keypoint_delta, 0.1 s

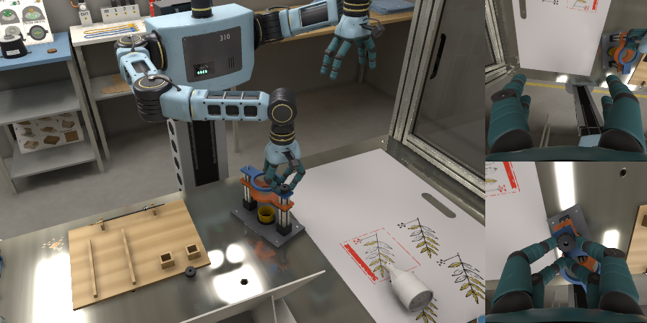R 78 624 793, 2 100 0, -96 2 -27, 20, tips 18 -18 129, 19 18 130, -19 3 130, -19 -6 130. L 261 388 972, 0 100 0, -87 0 -49, 112, tips 19 66 131, 19 -66 131, -19 -66 131, -19 66 131. Base. Camera 794, -2 57 82, 100 4 0

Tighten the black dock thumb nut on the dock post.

R512500500485499478517499520t500530484i500456468m500459460r500540463 L500500500500500500500500500 B500500500
